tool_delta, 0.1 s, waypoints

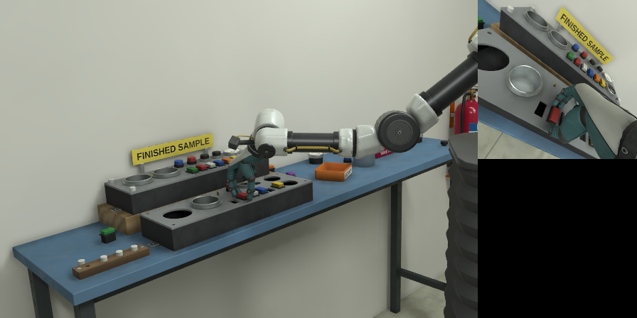R -16 458 1434, 0 100 0, -63 0 78, 39, tips 15 20 124, 24 74 125, 7 75 125, -10 41 58, -22 41 53. Base. Camera 535, -1 24 97, 100 6 0

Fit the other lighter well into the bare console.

R501500492500500502498t500501500i499500500m500497500r500499504l500499504 B500500500
